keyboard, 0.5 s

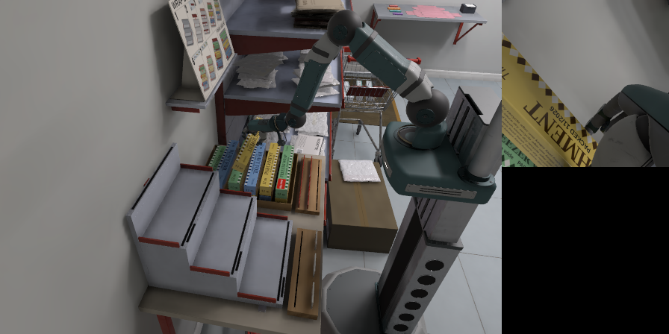R -5 785 1172, -29 90 32, -90 -37 24, 28, tips 15 15 124, 15 71 125, 6 45 63. Base. Camera 1845, 0 62 78, 100 1 0

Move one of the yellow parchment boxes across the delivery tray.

> d76 f20 s17 k3 q3 l18 x15
